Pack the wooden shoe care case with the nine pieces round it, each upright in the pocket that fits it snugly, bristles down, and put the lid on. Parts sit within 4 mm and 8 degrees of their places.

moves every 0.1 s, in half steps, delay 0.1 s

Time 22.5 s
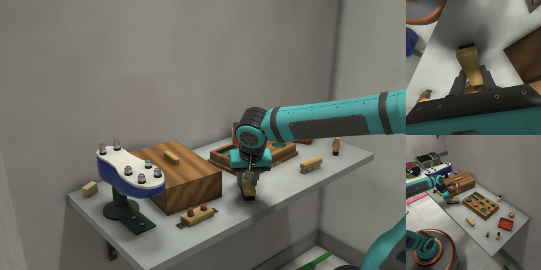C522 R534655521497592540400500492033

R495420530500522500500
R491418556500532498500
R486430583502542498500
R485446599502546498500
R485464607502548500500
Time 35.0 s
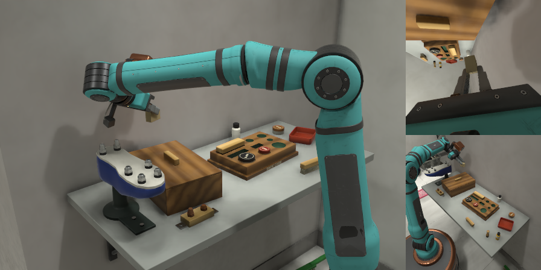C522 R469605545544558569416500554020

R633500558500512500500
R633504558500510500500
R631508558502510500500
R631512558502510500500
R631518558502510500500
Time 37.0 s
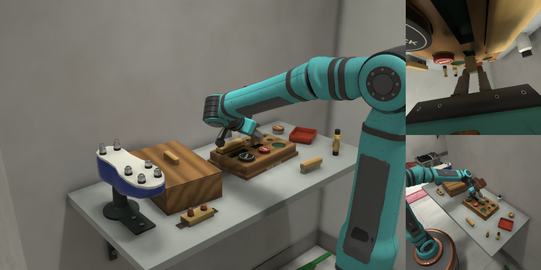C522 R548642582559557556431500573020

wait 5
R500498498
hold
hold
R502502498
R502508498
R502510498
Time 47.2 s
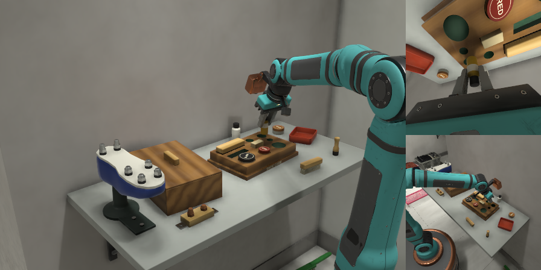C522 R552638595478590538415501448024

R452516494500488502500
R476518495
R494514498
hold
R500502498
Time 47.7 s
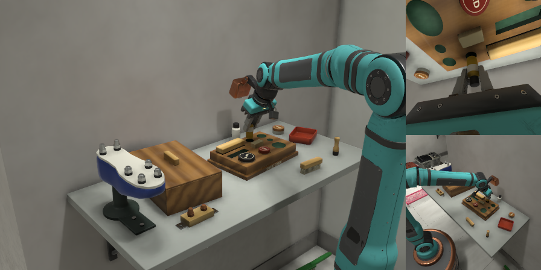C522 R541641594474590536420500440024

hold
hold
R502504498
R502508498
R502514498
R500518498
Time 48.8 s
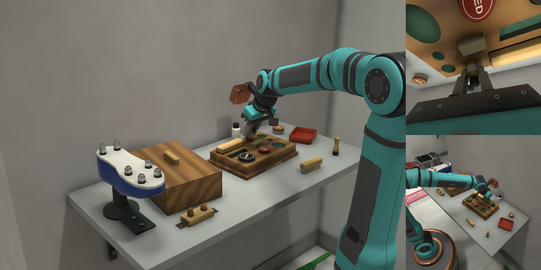C522 R541647594474590536420500440024

R500514498
hold
hold
R500502498500500500516
R500498498
hold
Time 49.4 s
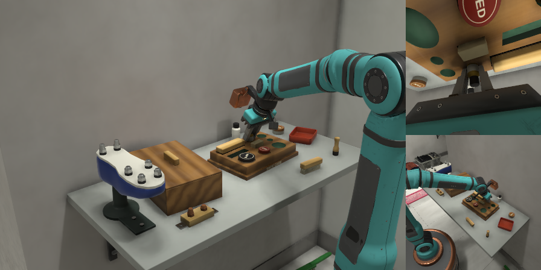C522 R541650594474589536420500440033

R500492498
hold
hold
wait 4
R500488498
R500474498
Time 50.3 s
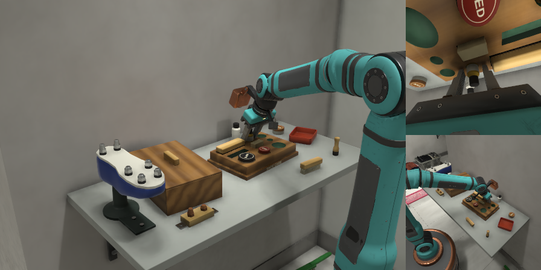C522 R541649594473589536420500440040

R502452498
R500436502502498502500
R495432514510496508500
R487440531519492515500
R480458549527488523500
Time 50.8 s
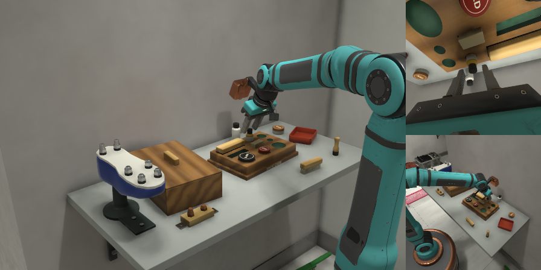C522 R541640595472589537420500440040

R475474561531486527500
R469488571533486529500
R468496578533486530506
R468504584529488527500
R468510582525490523500
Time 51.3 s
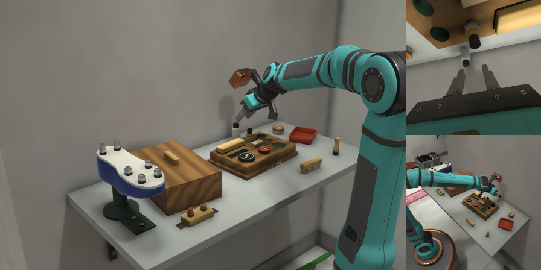C522 R535635608453572551427500432044

R473516569519494517500
R480520551513496511500
R489518529
R493514512
hold
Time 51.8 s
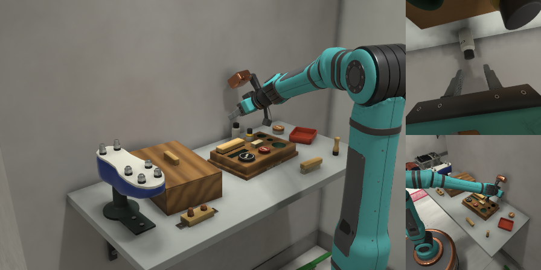C522 R530639622443559556430500429046

hold
hold
R502510498
R502522498
R500532498
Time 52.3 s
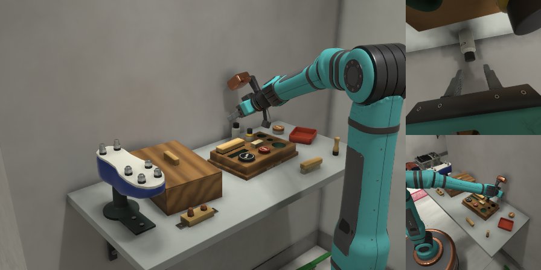C522 R530641622442559557430500428046

R500532498
R500528498500500502500
R500522498
R500512498
hold
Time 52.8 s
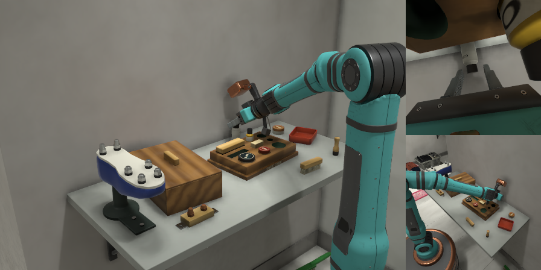C522 R530647622442559557430500429046

hold
R500496498500500500469
hold
hold
hold
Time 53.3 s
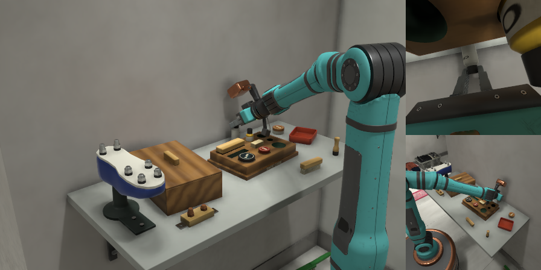C522 R530647622442559557430500429022

hold
R502498498500500500492
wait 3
R500488498
R500476498
R504456496502504500500
R512442489500508500500
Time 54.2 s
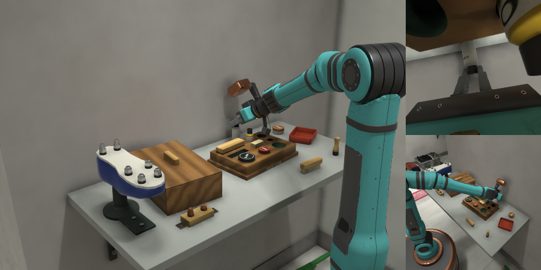C522 R530645622442559557430500429020

R529430477500514500500
R548428462500520500500
R568438449502524500500
R579454440502524500500
R581476440500522498500
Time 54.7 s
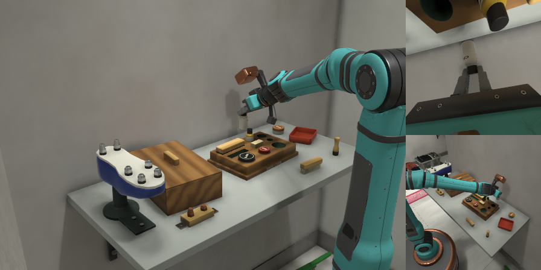C522 R538632616449558563422500438020

R576492446500520498500
R560508457500516498500
R545516468500512500500
R525520481
R512518489
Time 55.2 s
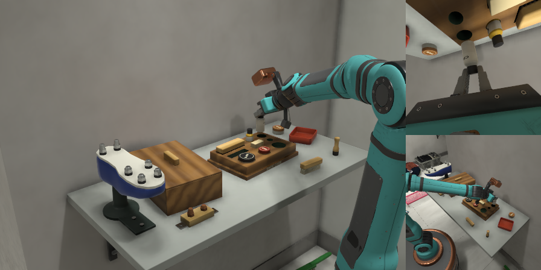C522 R552632606458558569415500448020

R504512496
hold
R500500498
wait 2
R500502498
R500506498
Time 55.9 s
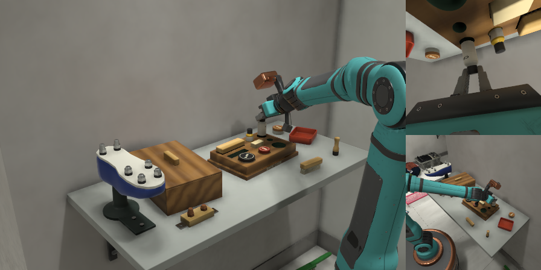C522 R553635605458559569415500448020

R500514498
R500518498
R500520498
R500520498
R500520498
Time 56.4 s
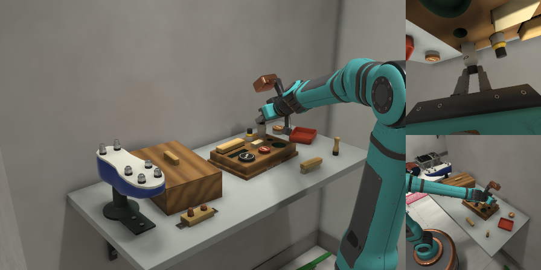C522 R552638605458558569415500448020

R502520498
R502514498
hold
R500502498
hold
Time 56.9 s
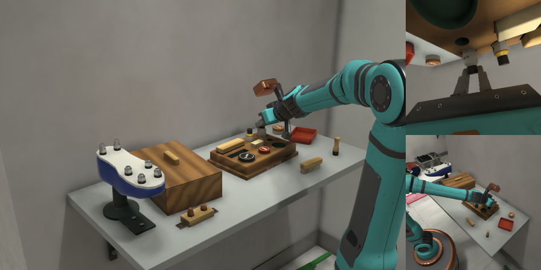C522 R553641606458558569415500448020

hold
R500504498
R500508498
R500510498
R500508498
R500506498
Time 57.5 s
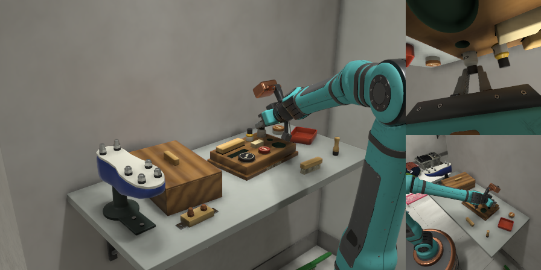C522 R552642606458558570414500448020

hold
hold
R500502498498500500516
R500498498
hold
hold
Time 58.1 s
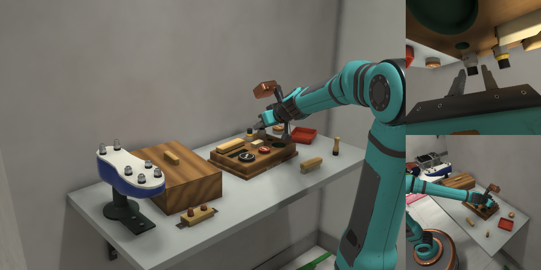C522 R552643606458559569414499448036

hold
hold
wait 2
R500486498
R502476498
R510456496498502498500
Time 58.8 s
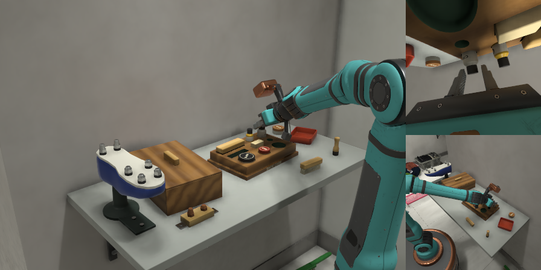C522 R552642606458559569414499448036

R522444493496506496500
R551440484492512492500
R581446474486516491500
R609458465481520489500
R622470462477522489506
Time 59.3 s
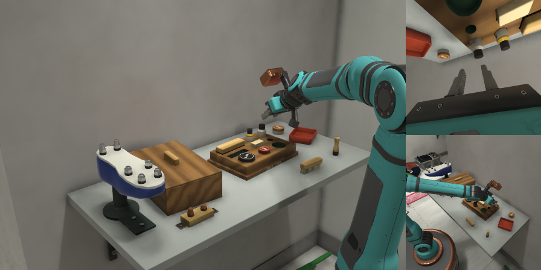C522 R561631603465564568411500454036

R632482460473526489500
R636490460471528489500
R638500458471528489500
R636508456471528489500
R632518458472526491500
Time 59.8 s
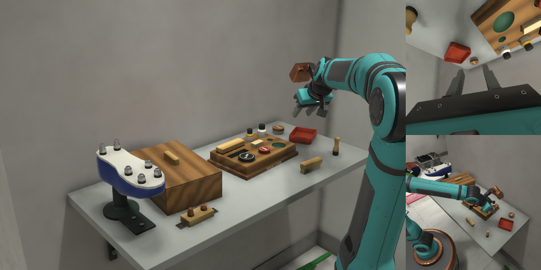C522 R589629594481578559404499471042

R624526460474524491500
R609536467476522493500
R589544472480518495500
R563546479484514497500
R539544486490510498500
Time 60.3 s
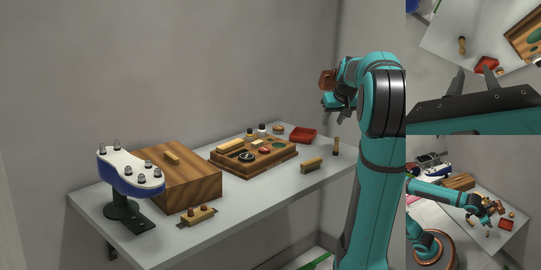C522 R612635587493588547401500487042

R520532493494506498500
R508520496
R502510498
hold
hold
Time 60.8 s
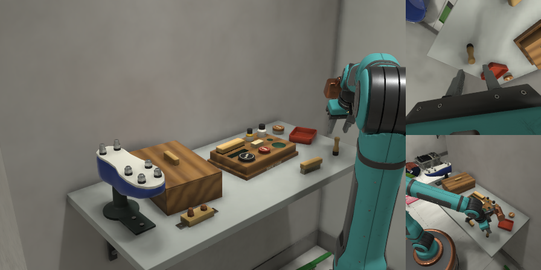C522 R616641586496590543400500490042

hold
hold
R500512498
R500526498
R500542498
R502546498
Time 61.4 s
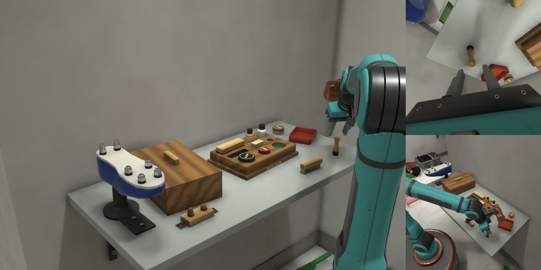C522 R616644586496590543400500490042

R502538498
R500526498
R500512498
hold
hold
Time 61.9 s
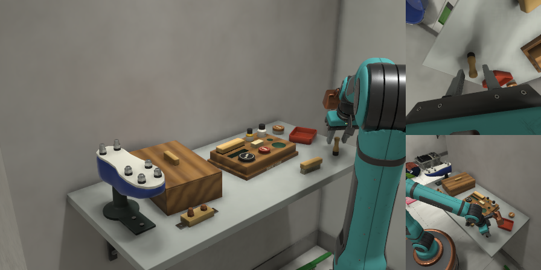C522 R616651586496590543400500490042

R500498498500500500469
hold
hold
hold
hold
R500498498500500500493
hold
R500498498500500500504
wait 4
R500488498
R498476498
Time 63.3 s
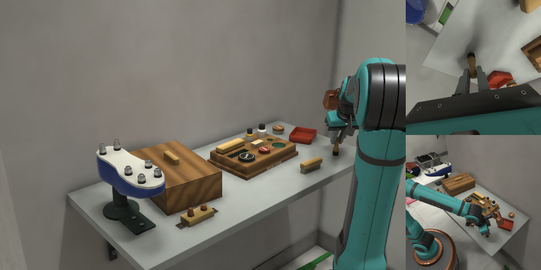C522 R616651586496590543400500490016

R490458500500498500500
R474444503
R446440508500494500500
R418444510500492500500
R395452515500490500500
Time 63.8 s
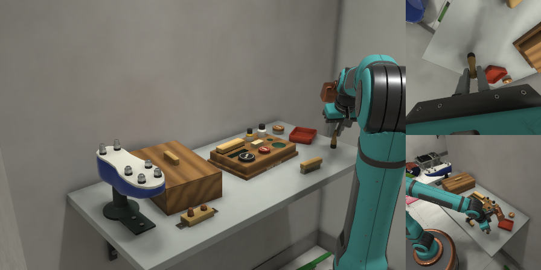C522 R612643587495590543401500489016

R381462517500490500500
R373472520500490500500
R369480520500488502500
R369486520500488502500
R375490520500490502500
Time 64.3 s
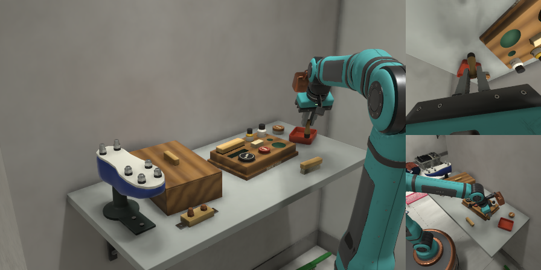C522 R588636591493590542402501482016

R385498517500492502500
R399502515500492502500
R418506512
R438510509500494502500
R462514506
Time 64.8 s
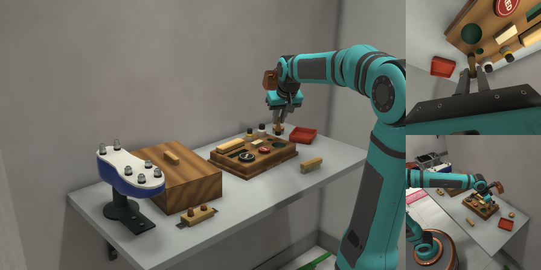C522 R565635595490590542403501476016

R482516501
R496512498
hold
hold
hold
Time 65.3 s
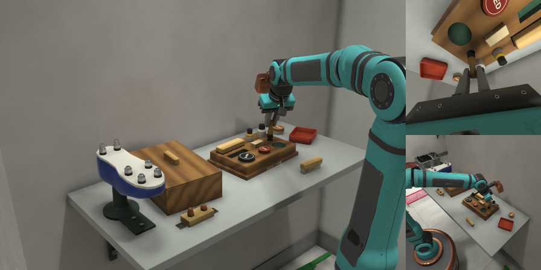C522 R560638596489590541403500474016

hold
R500502498
R500508498
R500514498
R500518498
R500522498
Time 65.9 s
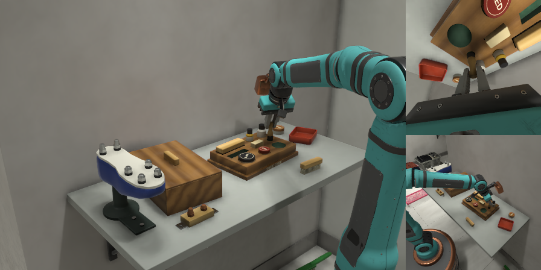C522 R560640596489590541403500474016

R500526498
R500532498
R500536498
hold
R500518498
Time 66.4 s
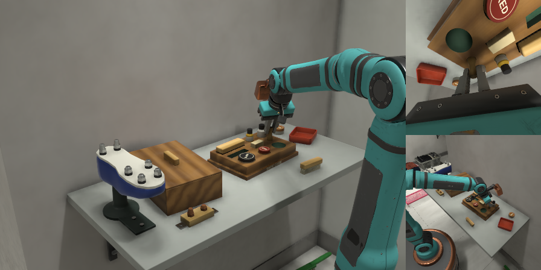C522 R560645596489590542403500474016

hold
hold
R500504498500500500516
R500498500
R500496500
hold
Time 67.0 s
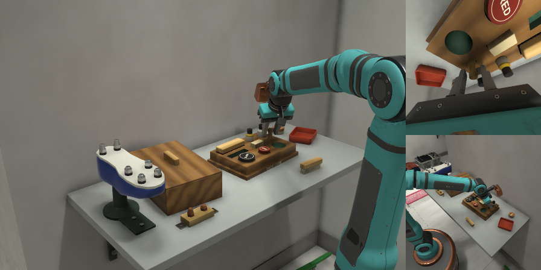C522 R560646596489590542403500474032

hold
hold
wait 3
R500488498
R500476498
R500456498
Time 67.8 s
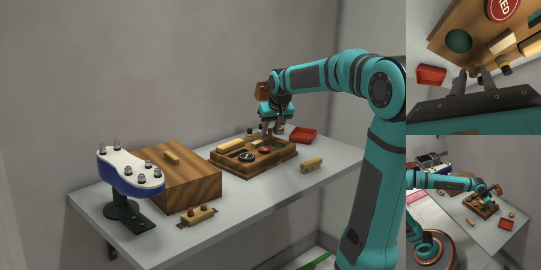C522 R560645596489590542403500474032

R502442502500502500500
R511444526500506500500
R521456557500512500500
R532480589502520500500
R539498608502526500538
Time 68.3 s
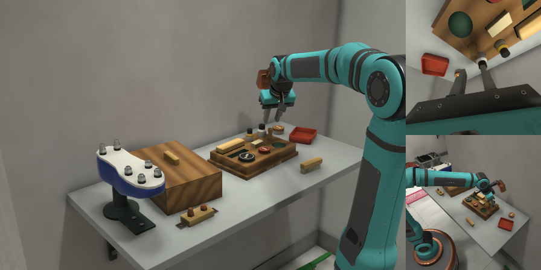C522 R562635601490590542402500478032

R541512616502530500500
R543522618502532500500
R539532612504530500500
R537540602504528500500
R532546585504524498500
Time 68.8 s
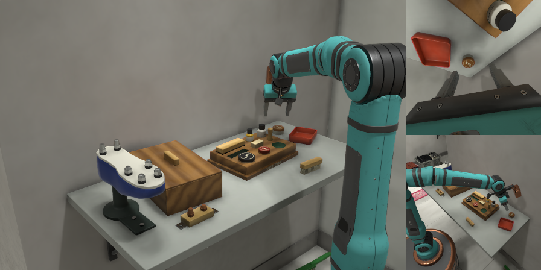C522 R570639626499590544400500500070

R525550567502522498500
R516548543502516498500
R509544524502512500500
R504530510
R502520502502504500500
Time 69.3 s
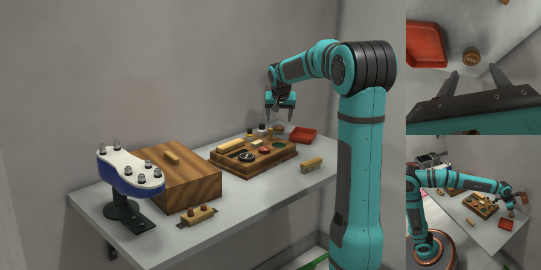C522 R575649637506589545401500513070

hold
hold
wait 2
R500508498
R500518498
R500528498
